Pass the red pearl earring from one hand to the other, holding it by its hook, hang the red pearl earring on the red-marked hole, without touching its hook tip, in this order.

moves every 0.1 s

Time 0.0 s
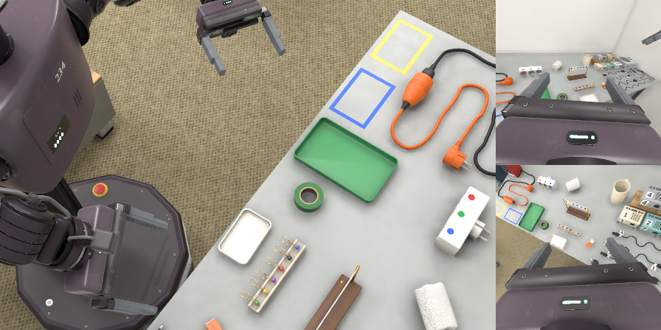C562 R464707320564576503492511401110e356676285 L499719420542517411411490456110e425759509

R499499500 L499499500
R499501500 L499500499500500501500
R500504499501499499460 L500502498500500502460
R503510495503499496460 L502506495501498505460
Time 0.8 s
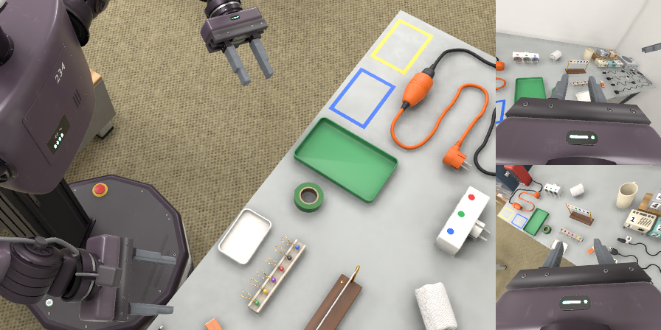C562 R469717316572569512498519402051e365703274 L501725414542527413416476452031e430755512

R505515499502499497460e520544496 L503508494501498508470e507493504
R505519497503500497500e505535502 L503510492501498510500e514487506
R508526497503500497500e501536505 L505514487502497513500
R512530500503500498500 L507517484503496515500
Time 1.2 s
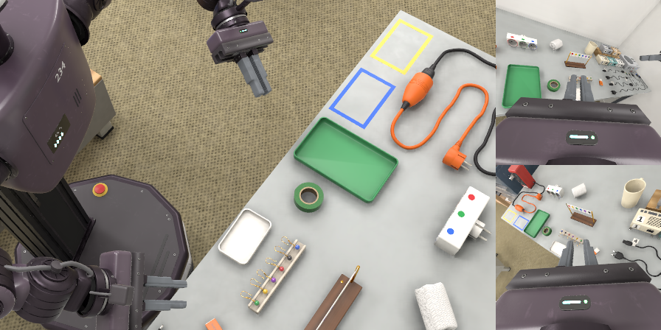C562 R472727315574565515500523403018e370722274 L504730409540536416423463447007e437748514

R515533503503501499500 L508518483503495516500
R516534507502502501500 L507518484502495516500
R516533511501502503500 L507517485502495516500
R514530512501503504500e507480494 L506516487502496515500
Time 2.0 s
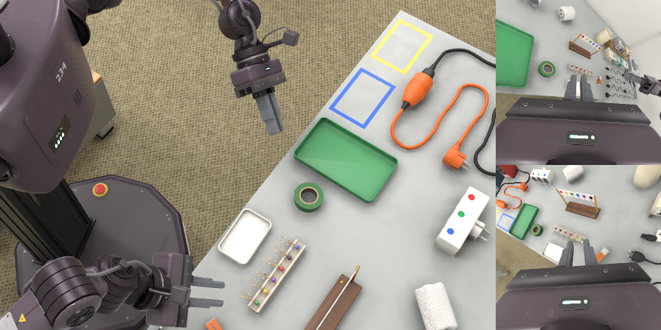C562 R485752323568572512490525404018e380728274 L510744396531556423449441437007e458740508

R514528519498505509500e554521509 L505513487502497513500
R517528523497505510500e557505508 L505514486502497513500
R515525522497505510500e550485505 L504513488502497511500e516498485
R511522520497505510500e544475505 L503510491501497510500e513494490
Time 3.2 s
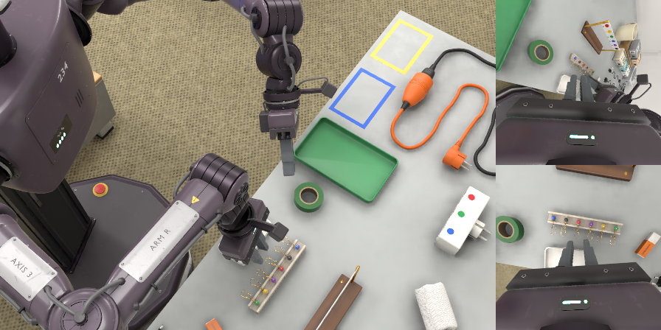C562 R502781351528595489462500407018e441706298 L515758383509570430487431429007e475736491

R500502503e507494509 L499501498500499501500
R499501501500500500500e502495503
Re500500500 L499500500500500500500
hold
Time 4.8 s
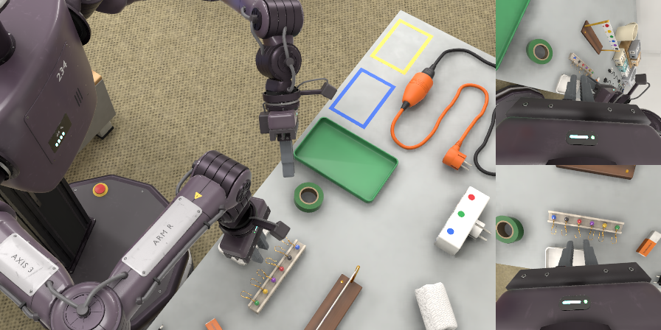C562 R502781351527596489462500408018e442704300 L515758382510570430488431429007e475736491

R502503499e501496502
R506505497e502490504
R509506496e503492505
R507506497e503493505 L499499500
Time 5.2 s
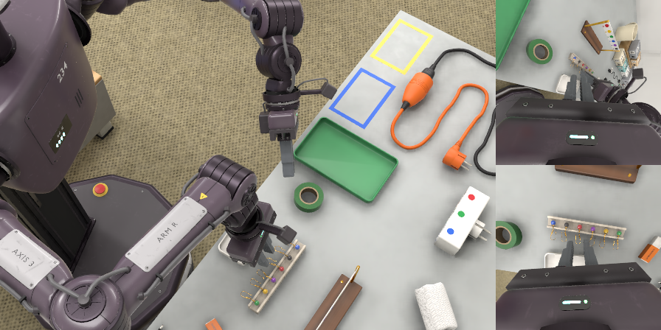C562 R505784350527596489462500408018e443701301 L515758382510570430488431429007e475736491

R505506497e503495505
R503505497
R502505498
R501505499
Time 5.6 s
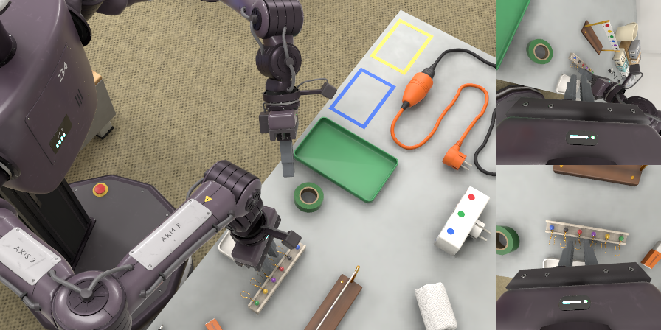C562 R507787349527596489462500408018e443700302 L515758382510570430488431429007e475736491

R500505500
R500503500
hold
R499500499
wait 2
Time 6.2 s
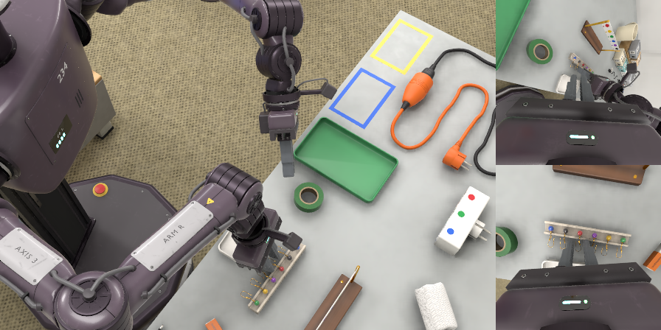C562 R507788349527596489462500408018e444701302 L515758382510570430488431429007e475736491

hold
R499499500500501500491
hold
hold
hold
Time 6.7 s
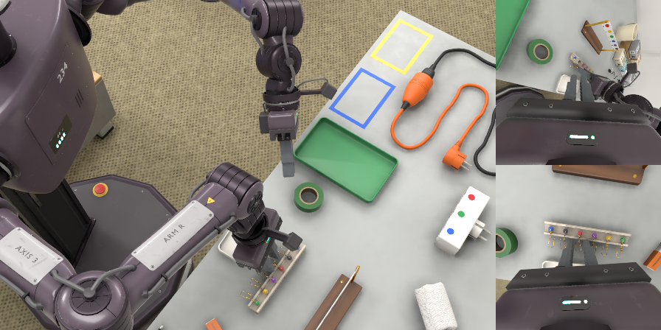C562 R508788349527596488461500408018e444701303 L515758382510570430488431429007e475736491

hold
hold
hold
hold
R499497500
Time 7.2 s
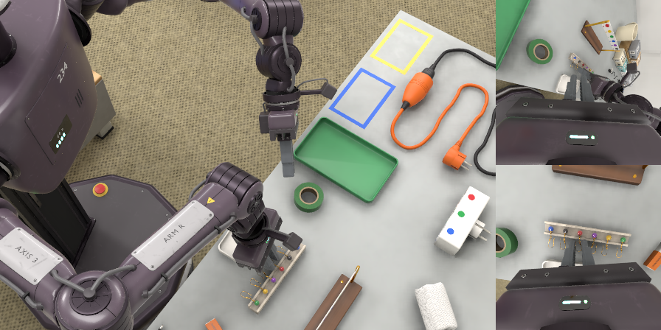C562 R508788349527596488461500408011e444701303 L515758382510570430488431429007e475736491

R499495500
R499490500e500489502
R498486500501500500500e499484502
R499485500503501500500e496487498
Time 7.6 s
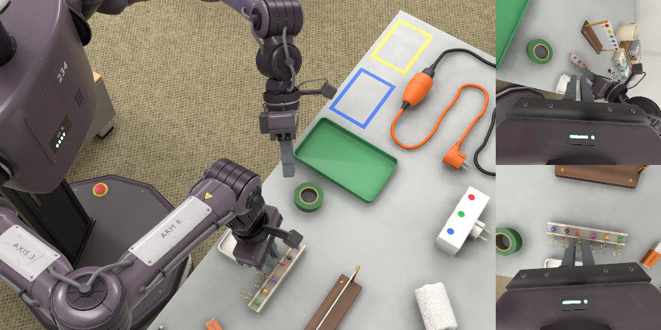C562 R508784349527596489461500408011e443696303 L515758382510570430488430429007e475736491

R499487500505502500500e494497493
R499489501509504500500e491502488
R498491501513506500500 L498499499e502495500
R498490502515507501500 L496500498e502493502
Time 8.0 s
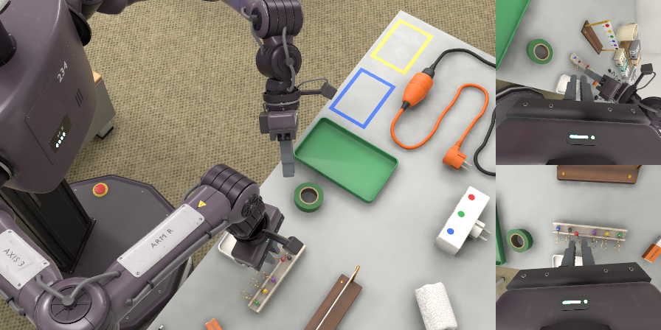C562 R507780349527596500456513411011e439696297 L515758382509570430488431429007e475735491

R499490502516507501500 L493500497e501495502
R499489502516507500500 L488501494
R499489502516507500500 L483502490
R499489502516507501500 L480504484
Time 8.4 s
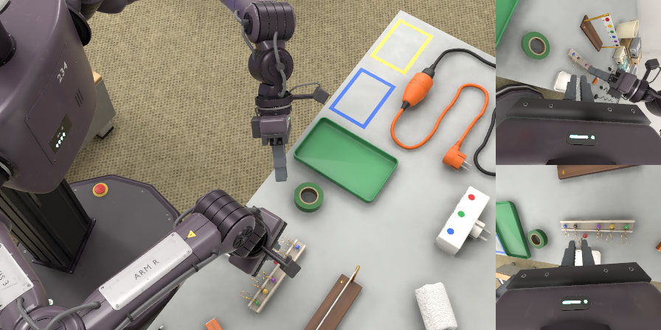C562 R507775350527594521446533422011e432699290 L511759380510570430488431429007e475735491

R499489502515507501500 L479505479
R499489502515507500500 L481506476
R499490503515507500500 L484506474
R500490502514506500500 L489505474
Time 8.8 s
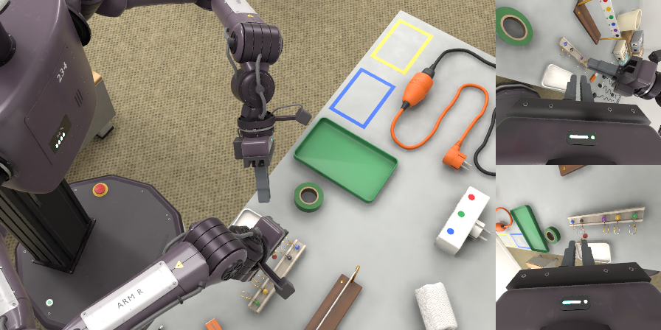C562 R507770351529587539438548438011e425704284 L503762369510570430488431429007e478738484

R500490502512505500500 L492504474
R499492502510505501500 L495503477
R499493502508504500500 L497503481
R499496501506502500500 L499502486
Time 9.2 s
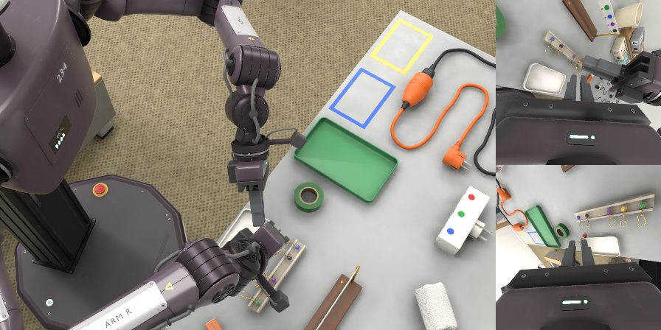C562 R508767352532580550433557452011e420707281 L501764359509570430488431429007e480740475

R499497501503501500500 L499501490
L499500495
R499499502501500500500
hold
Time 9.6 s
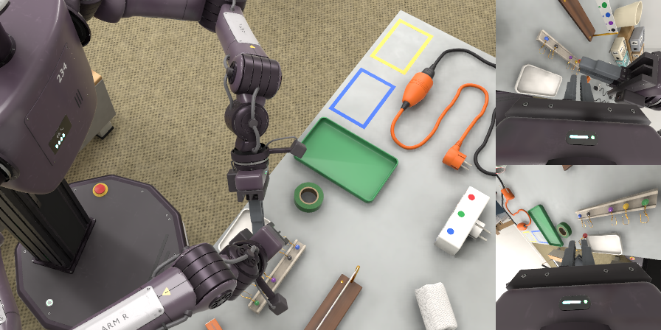C562 R508766352532579553433558454011e419707280 L501764355510570430488431429007e481740473

L499499501
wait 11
R500499501 L500499501
hold
R499499501
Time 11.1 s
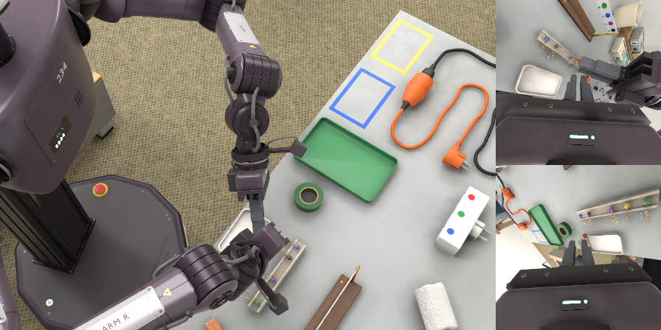C562 R508766352532579553433558454011e419708280 L501764355510570430488431429007e481740473

L499500501
hold
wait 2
L500500500
L502500499500498499500
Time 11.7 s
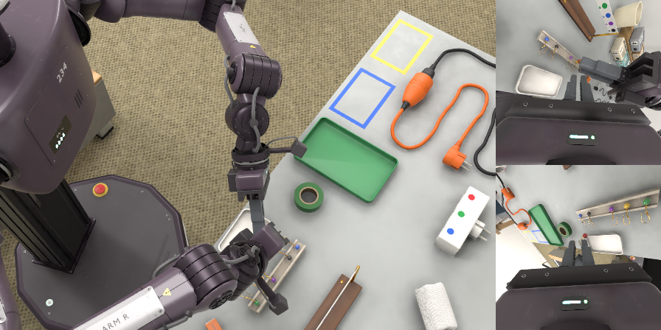C562 R508766352532579553433558454011e419708280 L501764355510570430488431429007e481740473

L503501498501497499500
L503501497501497499500
L503501497500497499500
L502501498
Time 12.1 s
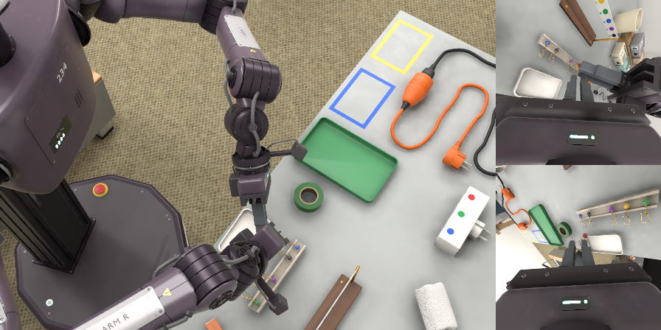C562 R508766352532579553433558454011e419708280 L503765354514571431490432428007e481740471

L501500500500499500500
hold
hold
L499499500500500500493
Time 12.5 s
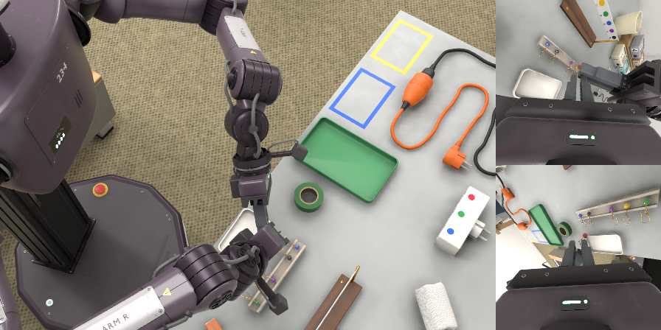C562 R508766352532579553433558454011e419708280 L503765354514571431491432428007e481740471

hold
hold
hold
hold
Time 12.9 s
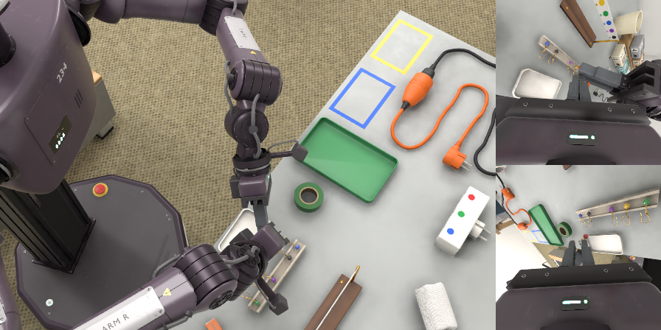C562 R508766352532579553433558454011e419708280 L503765354514571431491432428000e482740470

hold
hold
hold
R499499501499500500508
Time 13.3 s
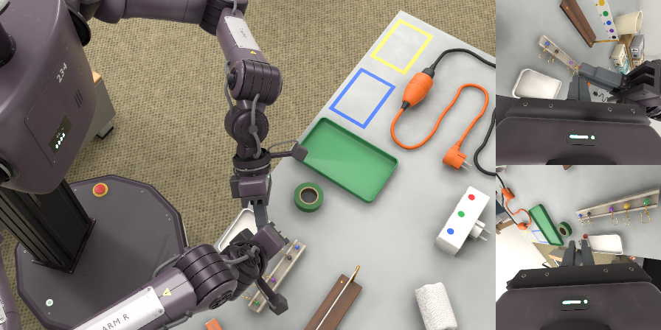C562 R508766352532579553433558454011e419708280 L503765354514571431491432428000e482740470

hold
hold
hold
hold
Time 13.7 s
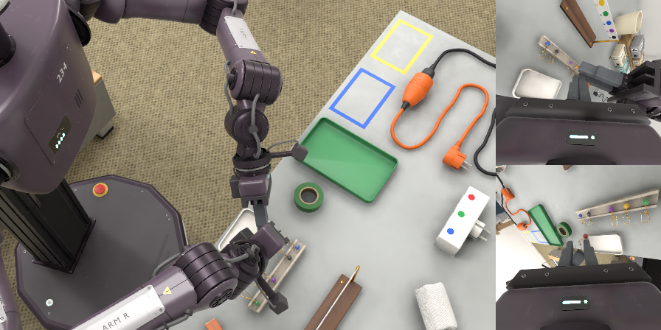C562 R508766352532579552433558454019e419707280 L503765354514571431491432428000e482740471

hold
hold
R498496499
R496493496
R494489492
